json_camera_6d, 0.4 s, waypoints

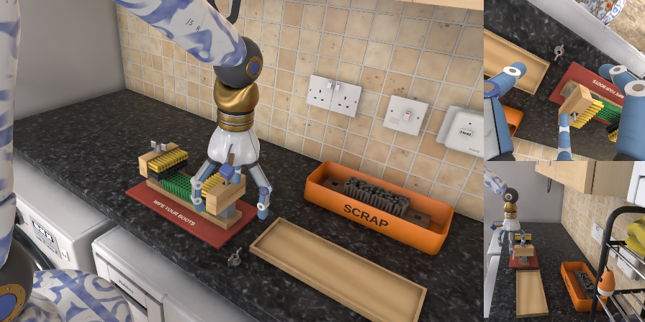R -18 67 638, -5 85 52, -81 -34 48, 111, tips 0 -67 147, 53 31 147, -53 31 146. Base. Camera 526, 6 -86 -51
{"arm": {"position": [-0.018, 0.067, 0.638], "rotation": [-0.587, 0.401, -0.703, -0.808, -0.341, 0.480], "gripper": 0.111, "thumb": [0.000, -0.067, 0.147], "index": [0.053, 0.031, 0.147], "middle": [-0.053, 0.031, 0.146]}, "base": [0.000, 0.000, 0.000]}

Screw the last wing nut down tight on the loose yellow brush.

{"arm": {"position": [-0.010, 0.132, 0.644], "rotation": [-0.580, 0.396, -0.712, -0.813, -0.337, 0.475], "gripper": 0.108, "thumb": [0.000, -0.062, 0.147], "index": [0.054, 0.031, 0.147], "middle": [-0.054, 0.031, 0.146]}, "base": [0.000, 0.000, 0.000]}
